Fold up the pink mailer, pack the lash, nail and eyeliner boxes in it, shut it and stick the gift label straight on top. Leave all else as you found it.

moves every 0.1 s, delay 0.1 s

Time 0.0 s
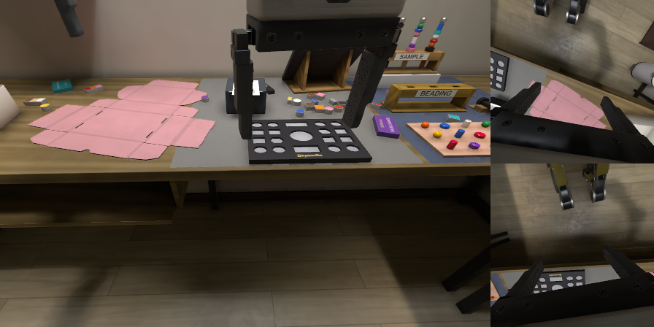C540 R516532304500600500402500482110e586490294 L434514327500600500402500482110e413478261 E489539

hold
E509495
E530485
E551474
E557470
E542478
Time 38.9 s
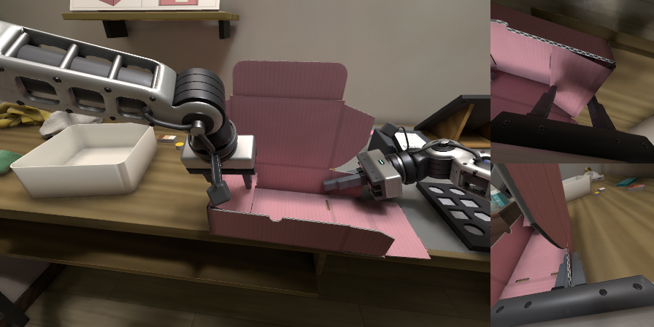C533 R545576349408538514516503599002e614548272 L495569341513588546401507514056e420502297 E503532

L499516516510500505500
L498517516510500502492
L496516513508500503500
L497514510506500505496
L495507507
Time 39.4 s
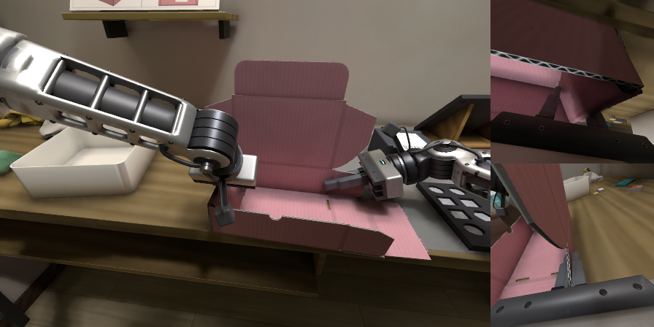C533 R545576349408537514516502599002e615548272 L494576348505580560401496515038e426503299 E503532

L494504504501500501490
L493500503500500500487
L494500502500499499490
L495500502500498498490
L496501502499498497490
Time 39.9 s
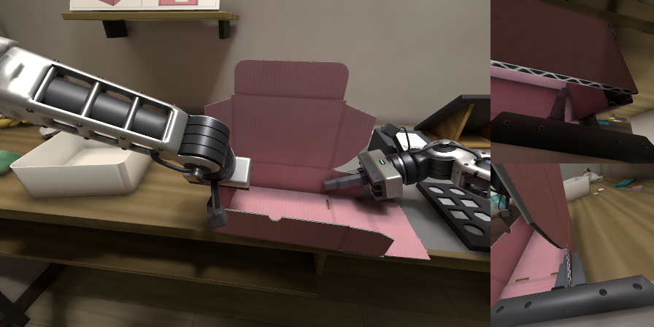C533 R545576349408537514516502599002e615548272 L492577349508578561401498516018e424504299 E503532

L498501502499499496492
L499501502499499496494
L500500502499498497495
L500500502499498498495
hold
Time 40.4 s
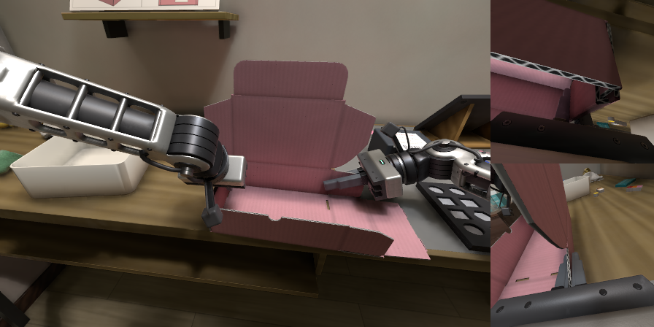C533 R545576349408537514516502599002e615548272 L491577349512579561401503516009e420505298 E503532

hold
hold
L500500501499498497510
L500500501499498497505
hold
hold
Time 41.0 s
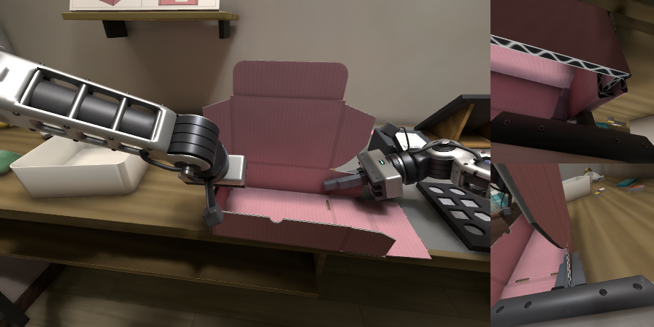C533 R545576349408537513515503599002e614548272 L491577349512579560401504515014e420505298 E503532

L501505501500500500500
L502513500501500503500
L501514500501500504500
L501514499499500503500
L501513499500500502486
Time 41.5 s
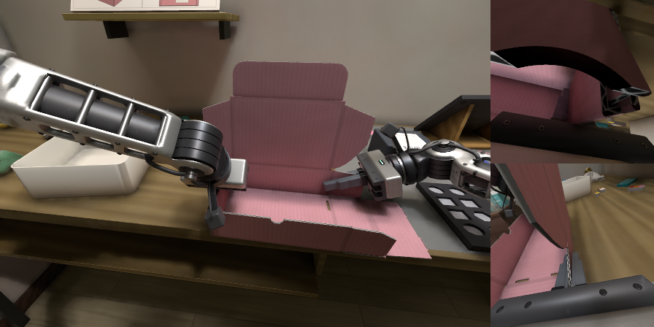C533 R545576349408537513515502599002e614548273 L491579350510579561401501515014e422506299 E503532

hold
hold
hold
L501514500
L501518500
L501520500
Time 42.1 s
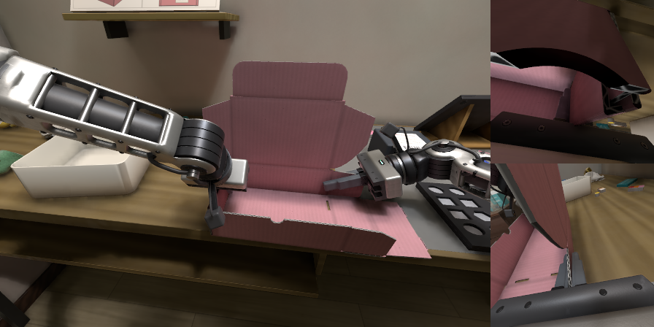C533 R545576349408537513515502599002e614548273 L491579350509580560401500516009e422506299 E503532

hold
L501521500501499500510
L501521501501499500504
L501519501
hold
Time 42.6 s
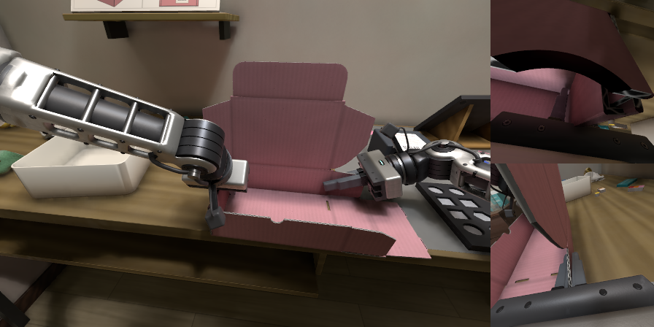C532 R545576349408537513515502599002e614548273 L491580349510581558401501516012e422506300 E503532

L500519502
L500520502
L500518502
L500514502
L500509502504498501487
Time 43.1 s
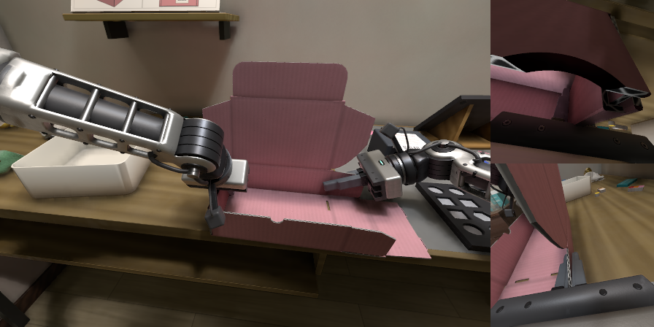C532 R545576349408537513515502599002e614548273 L491580349510581558401501516013e422506300 E503532

L501502502e505498501
L503500502e505496500
L503499502
L502499502
hold
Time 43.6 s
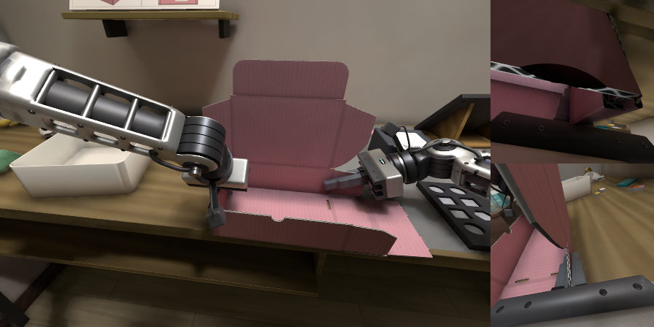C533 R545575349408537513515502599002e615548272 L491579349509581558401500515009e423505299 E503532

hold
hold
hold
R498502500499500500520
hold
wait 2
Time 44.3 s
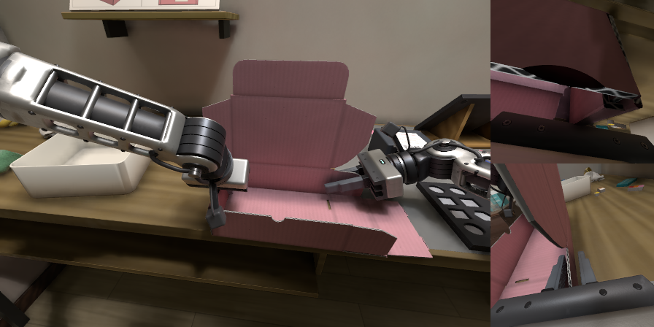C533 R545575349408537513515502599022e615548272 L491579349509581558401500515009e423505299 E503532

R509501498
R530501495
R544499494501500499500
R545499495503500497500e510492487
R539498496505501493500 L500501501
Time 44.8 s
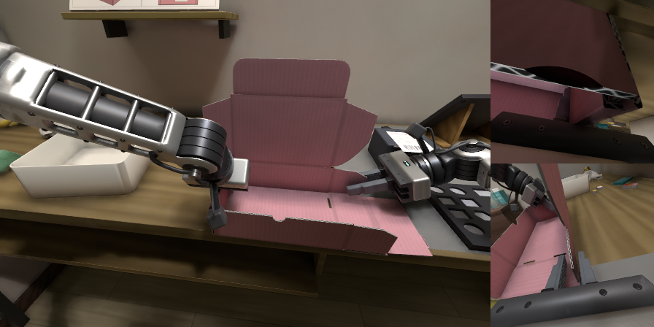C533 R558576346409539514515501599022e617548268 L491579349509580560401500515009e423505299 E503532

R533496498508503488500
R523496500509503486500
R511498506509503487500 L500501500
R503501509509503487478 L500501500501500500500
R501501510509503487500
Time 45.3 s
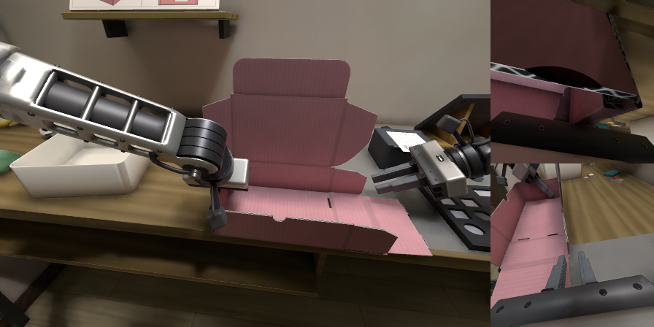C533 R571574347420555525518482597020e622542262 L491579349509579560401500515009e423505299 E503532

R501500510509503488500
R501500509509503488500
R501500509509503488500
R501501509508503488500
R501501510508503487500
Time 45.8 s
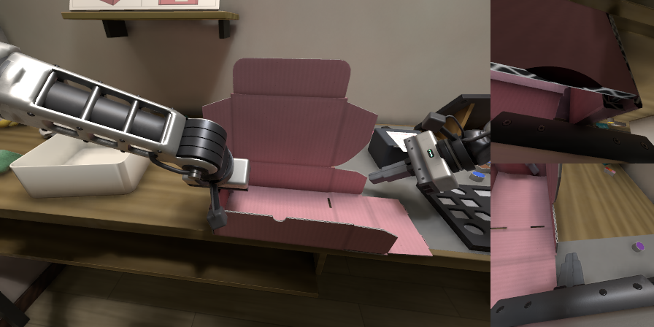C533 R572574352437566539517462591000e623539260 L491579349509579560401500515009e423505299 E503532

R501501509509503487500
R490501508507502491500
R472503507503501496500
R469503496
R483501475e508496486
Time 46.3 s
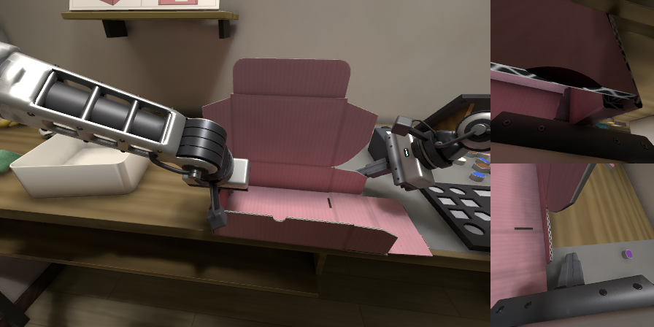C533 R564575356449571549513450586000e622537262 L491579349509580560401500515009e423505299 E503532

R492499461e513495473
R488498459e511496473
R478500465 L499501501
R468499474
R462500486
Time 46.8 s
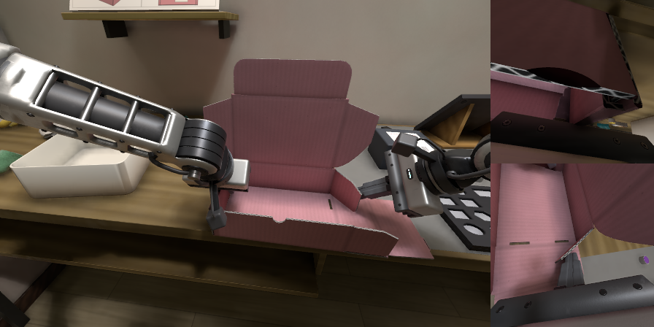C533 R555575338450571550513450585000e626535253 L492579349510579560401500516009e423505299 E503532

R459500500
R462501514
R469501527
R479491520498500501500
R489473496496499502500e495486506
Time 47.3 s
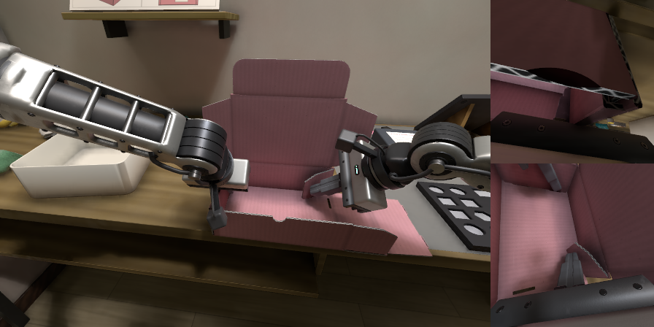C533 R536575343449571548513451586000e619535267 L491579349509580560401500515009e423505299 E503532

R499464475495499503500
R507470464494499503500
R513483458493499504500
R518494455493499504500
R521500454493499503500
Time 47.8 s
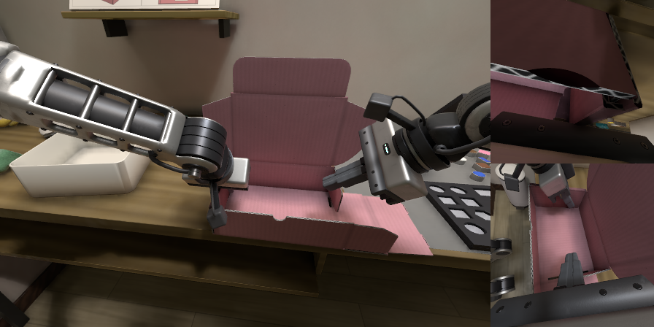C533 R538560326444573540514461591000e622529261 L491578349509579560401500515009e423504299 E503532

R522503454493499503500
R522506455493499503500
R522511456493499503500
R519523466495499502500
R514539482
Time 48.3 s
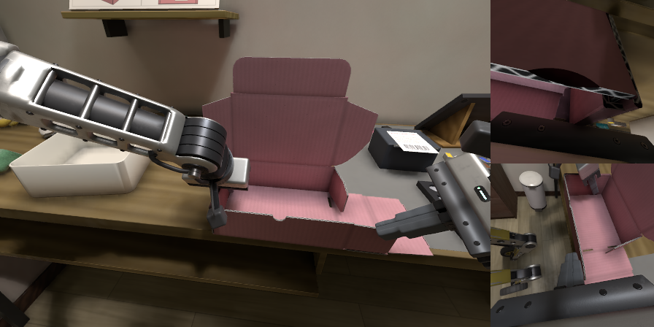C533 R549564302440574531515472595000e630534235 L491578349509579560401500515009e423504299 E503532

R509537494499499500500
R504518498
R501504500
hold
hold
R506499517
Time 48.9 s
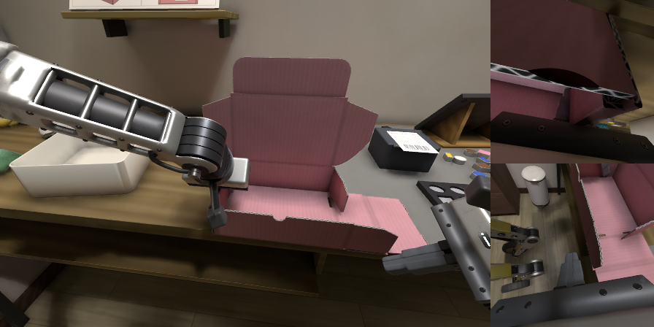C533 R552575299439574529514474595000e631536227 L491578349509580560401500515009e423504299 E503532

R510498534
R504498541e497497535
R495498539e495496539
R484500534e492496540 Le501499500
R474503528
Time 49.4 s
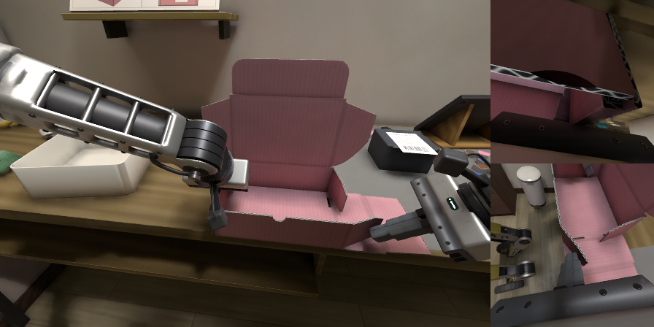C533 R555575313439574529514474596000e629536241 L491579349509579560401500514009e423505299 E503532

R467507518
R463510507
R462508494
R465501486
R479479490500502500500
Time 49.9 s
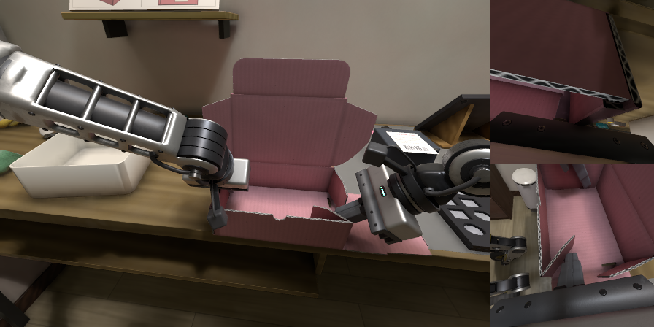C533 R536578322439574529514474596000e624535259 L491579349509580560401500515009e424504299 E503532

R496459497500504500500e499482500
R513455501500504500500
R527463503500504499500
R540479505500504499500
R549493506500504500500
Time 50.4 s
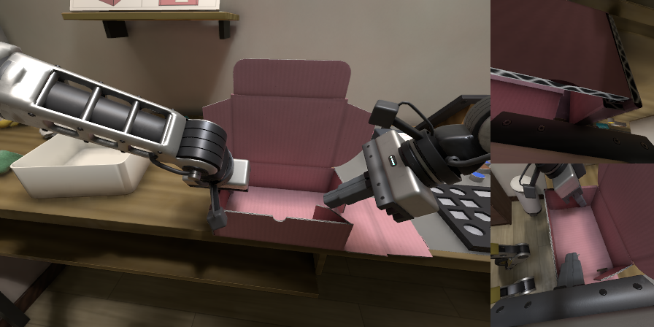C533 R535563320441574532519474595000e624529257 L491579349509579560401500515009e423505299 E503532

R553501506500504500500 L500501501501500497500
R553505505500504500500 L499501501500500494500
R552509504500504499500 L499501501500500493500
R551512503500504499500 L499501501500500493500
R550515502501504499500
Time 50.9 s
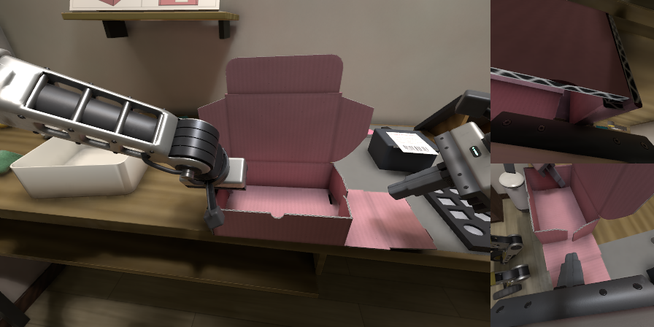C533 R565561323445575537527474593000e629533240 L491579349514579559401506515009e420506298 E503532

R547521502500504499500
R534533501500504499500
R518541500500504500500
R507529499500503500500
R502510500
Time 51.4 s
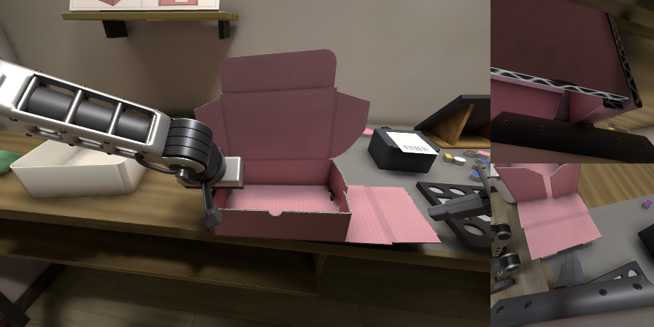C533 R586576323448575542533473590000e630536230 L491579349517579558402510515009e418507298 E503532

hold
hold
hold
hold
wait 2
R487500502500500504500
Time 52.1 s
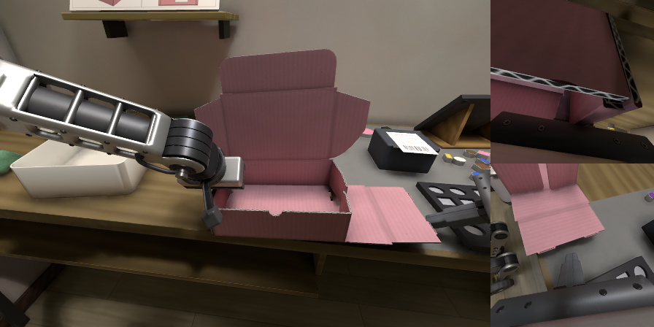C533 R586578323449575542534473590000e631536230 L491579349517579558402510515009e418507298 E503532

R474500504501500507500
R470500505501500509500
R469498505501500509500
R459491505 L502501500502500500500
R449485506e497495525 L507500499502500500500e502502502
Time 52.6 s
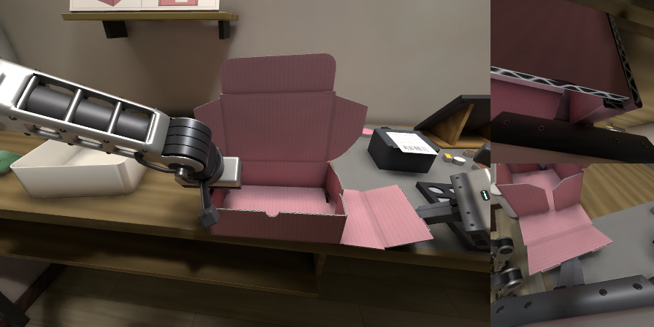C533 R573577326440567544538476589000e630536233 L489579350514580559401506515009e418506298 E503532

R453485505499499494500 L508501499502500501500e508501503
R467484505499500487500 L502501501502499505500
R467488505499500486500 L506501499502499502500
R467491505499500486500
R479481504499500488500
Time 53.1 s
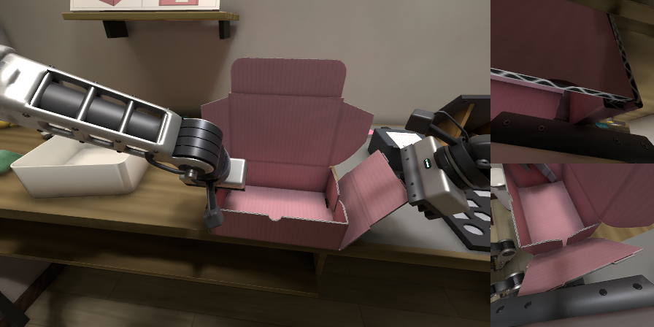C533 R553567328451577541533473591000e627531249 L490579350509579560401500516009e422505299 E503532

R494470503502498489500
R500474502510483486500
R500490500517467481500 L501501501502500500500
R501499501520459480500
R501500500520457480500e501501499
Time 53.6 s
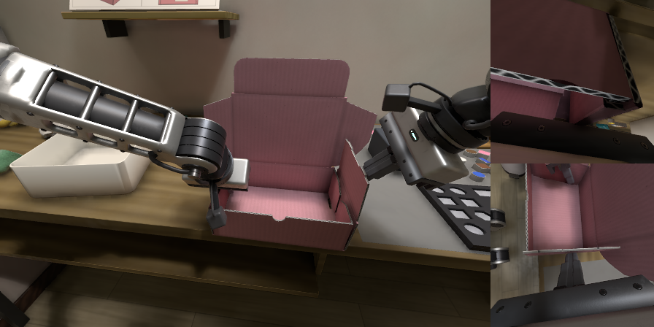C533 R549557329462583540491453588000e623525259 L491579349509580559401500516009e423505299 E503532

R500500500520457480500
R500500500520457479500
R500501500520457479500
R499501500519460481500e500498499
R496502501511475487500
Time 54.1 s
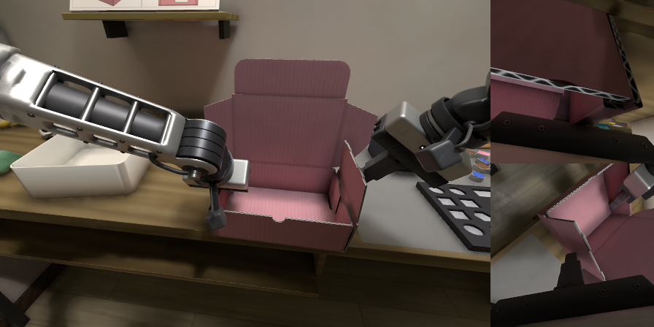C533 R550558329461583540419449528000e623527259 L492579349510580560401500516009e423505299 E503532

R492503501503492492522
R491509502500499495500
R491514502499500495540
R488515502499500491536
R485515502500501486500
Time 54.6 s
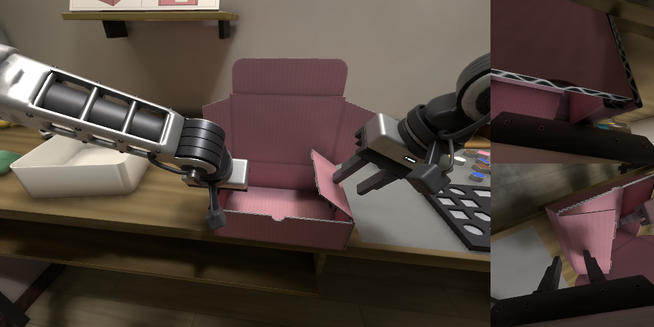C533 R546562330469586539409461513054e620525263 L491579349510580560401500516009e423505299 E503532

R486514504502502485500
R490512505504502487500 L500501501
R495508504503501492500
R498503502
hold
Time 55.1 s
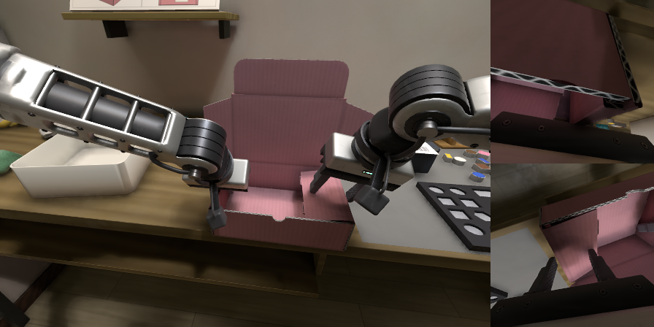C533 R541567331488589543403481514058e612521275 L491579349509580559401500515009e423505299 E503532

hold
hold
R499504506503501493500
R499508511506501487497
R501512513507501486500
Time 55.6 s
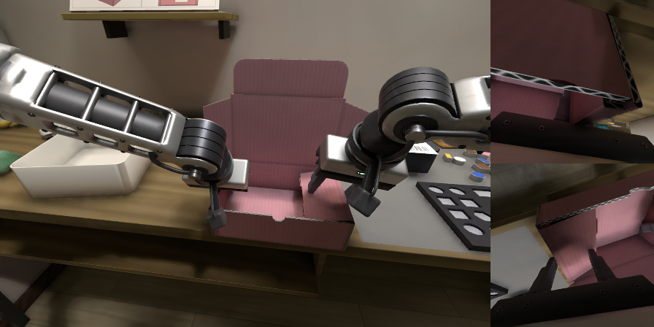C533 R540568333495589546402487514056e610520277 L491579349509580559401500515009e423505299 E503532

R505514514507501488493
R507515514508501491500
R507516514508500494493
R508514511507500495500
R507512508504500494496
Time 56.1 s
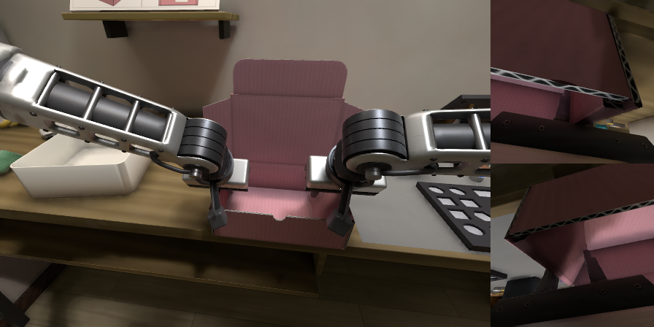C533 R543575340510581558401502515041e604520282 L491579349508580559401500514009e423505299 E503532

R507506503502500496500
R507502501501500499486
R507499500
R506500500500501500490
R505499500500501502490
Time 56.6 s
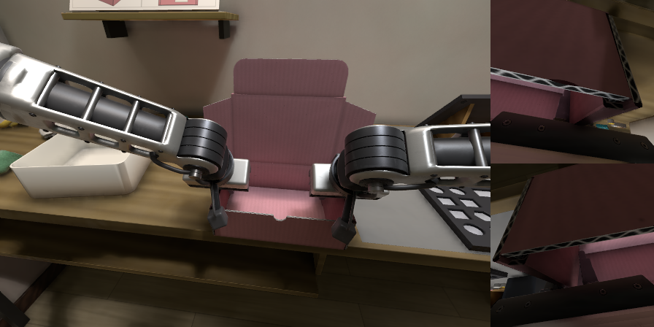C533 R546577341512579561401504514020e605522282 L491579349509580559401500514009e423505299 E503532

R504501500500501504491
R503500501501501505492
R500499501501500505495
R500499500500500504495
R500499500500500504500
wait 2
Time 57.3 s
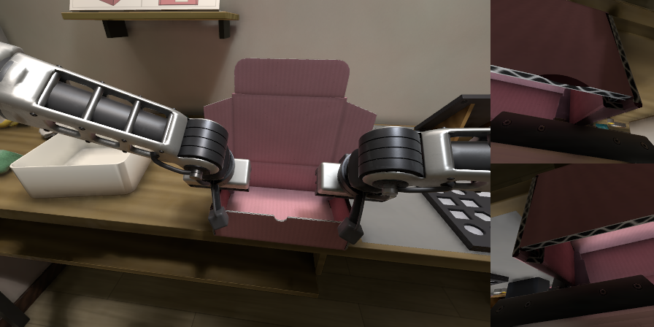C533 R547577341508578562401499515009e609523279 L492579349509580560401500514009e424505299 E503532

R499499501500500505510
R499499501500500505505
hold
hold
R499504500500499499500
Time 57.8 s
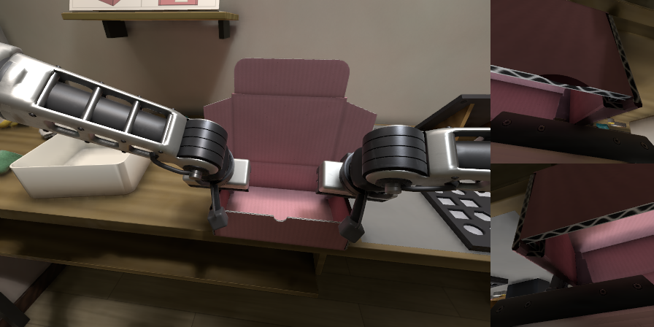C533 R547577341506579562401495515014e609524278 L492579349509580560401500515009e423505299 E503532

R498512500499500496500
R498514500499500496500
R499514500
R499513500500500498486
R500512500
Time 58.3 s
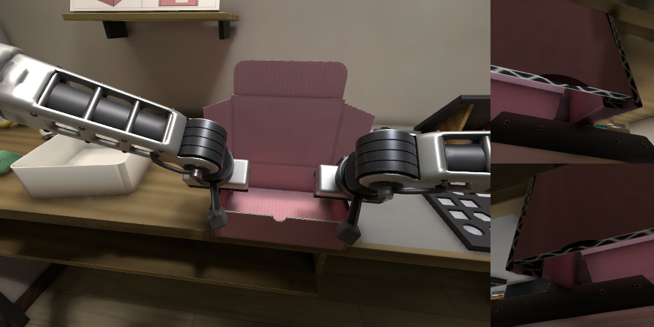C533 R547579341508579560401498514013e608524280 L491579349509581559401500514009e423505299 E503532

hold
hold
R500513500
R499517500e498503503
R499519500
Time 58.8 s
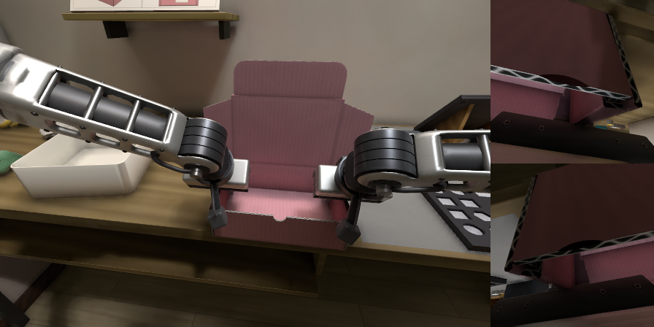C533 R547579341508580560401500514009e608524280 L491579349508581558401500514009e423505300 E503532

hold
R500520500502501500510
R500520500502501500504
hold
hold
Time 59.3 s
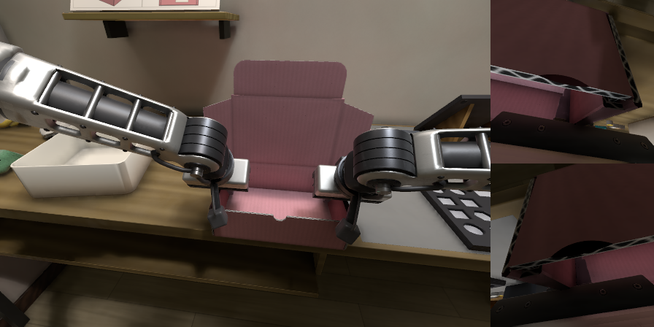C533 R547579341508580559401499514012e608523280 L491579349508581558401500514009e424505300 E503532

R501518500
R501519500
R501518500
R501514500
R501508500503501498487
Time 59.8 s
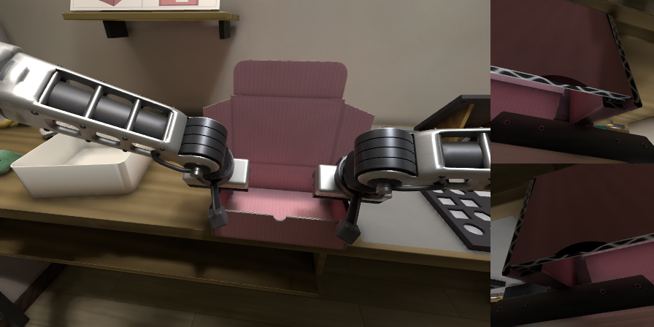C533 R547579341507581559401498514013e608523280 L491579349508581558401500514009e424505299 E503532

R500502501
R499499502
hold
hold
hold
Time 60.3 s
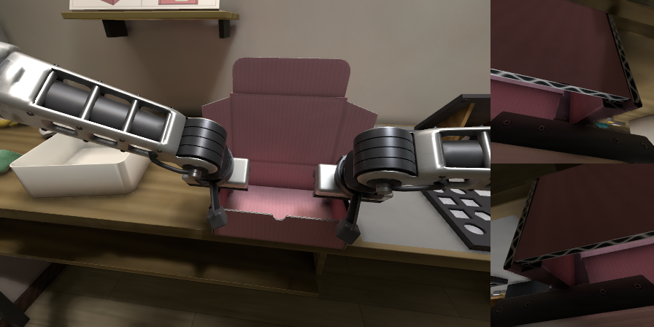C533 R547578341509580560401500515009e607523280 L491578349509579561401500515009e423505299 E503532

R498501501
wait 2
R499501518 L501502518
R499500536 L501502535
R498501543 L500502541
R498499542 L500501541
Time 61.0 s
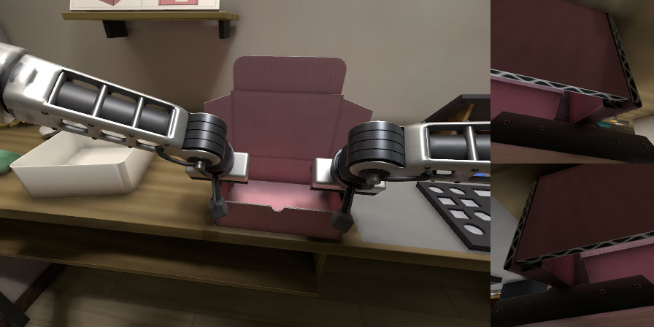C533 R547578348509580560401500515009e605523282 L491578357509579560401500515009e424506300 E503532

R499499541 L501501541
R499499539 L501501538
R498499524 L500501523
R498499508
hold
